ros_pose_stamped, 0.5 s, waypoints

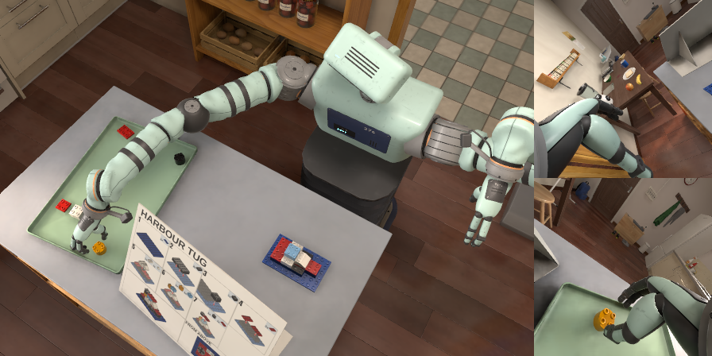R 758 -448 54, 0 1 -100, 94 -34 0, 40, tips 13 13 104, 18 66 105, 3 66 105. L 370 329 336, 0 0 -100, -97 -26 0, 81, tips 13 10 103, 18 -89 104, 3 -90 105. Base. Camera 945 186 1199, -44 -26 -86, -52 86 0
right_pose: {position: {x: 0.7585, y: -0.4479, z: 0.0543}, orientation: {x: -0.817, y: -0.576, z: -0.001, w: 0.003}}
right_gripper: {position: 0.0400}
right_thumb: {thumb_x: 0.0127, thumb_y: 0.0129, thumb_z: 0.1042}
right_index: {index_x: 0.0179, index_y: 0.0655, index_z: 0.1052}
right_middle: {middle_x: 0.0034, middle_y: 0.0655, middle_z: 0.1051}
left_pose: {position: {x: 0.3696, y: 0.3291, z: 0.3362}, orientation: {x: 0.793, y: -0.609, z: 0.000, w: 0.001}}
left_gripper: {position: 0.0806}
left_thumb: {thumb_x: 0.0128, thumb_y: 0.0103, thumb_z: 0.1033}
left_index: {index_x: 0.0178, index_y: -0.0890, index_z: 0.1043}
left_middle: {middle_x: 0.0035, middle_y: -0.0895, middle_z: 0.1053}
base: {forward: 0.0000, left: 0.0000, turn_left: 0.000}

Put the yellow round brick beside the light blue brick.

right_pose: {position: {x: 0.7593, y: -0.4472, z: 0.0515}, orientation: {x: -0.817, y: -0.576, z: -0.001, w: 0.002}}
right_gripper: {position: 0.0404}
right_thumb: {thumb_x: 0.0129, thumb_y: 0.0121, thumb_z: 0.1042}
right_middle: {middle_x: 0.0035, middle_y: 0.0651, middle_z: 0.1050}
left_pose: {position: {x: 0.3700, y: 0.3292, z: 0.3359}, orientation: {x: 0.793, y: -0.609, z: 0.000, w: 0.001}}
left_thumb: {thumb_x: 0.0127, thumb_y: 0.0103, thumb_z: 0.1033}
base: {forward: 0.0001, left: 0.0002, turn_left: 0.000}
